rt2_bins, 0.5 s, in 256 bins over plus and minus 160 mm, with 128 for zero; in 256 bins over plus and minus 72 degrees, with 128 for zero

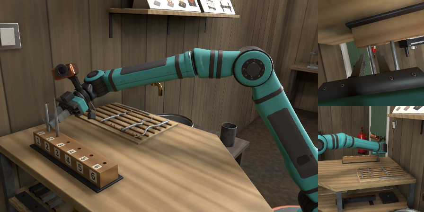R 996 292 932, 32 84 -43, -93 36 0, 30. Base. Camera 409 942 1282, 29 -90 -33, -95 -32 4

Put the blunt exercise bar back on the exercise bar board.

0 128 128 128 128 128 128 254 128 128 128
